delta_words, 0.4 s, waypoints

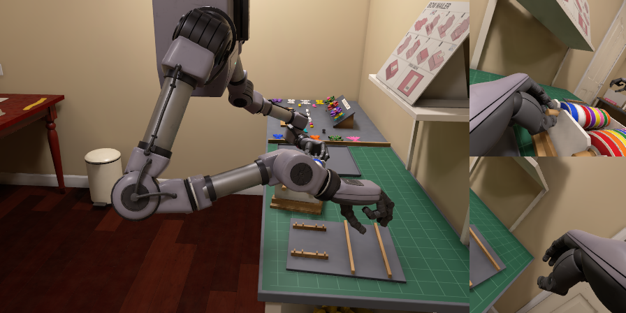R 293 453 736, 42 91 -4, 90 -41 17, 30, tips 15 24 124, 22 69 125, 5 69 126, -11 40 66, -27 38 59. L 313 588 1406, -16 38 -91, -93 26 27, 11, tips 16 -33 124, 22 -60 126, 5 -59 125, -12 -42 57, -27 -39 53. Base. Camera 670, 0 38 93, 100 0 0

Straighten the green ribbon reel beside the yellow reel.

R right 0t500500501i500500500r500500499l500500500 L right 1 away 1 open 9t500504500i500496500m500496500r500501504l500501504 B500500500
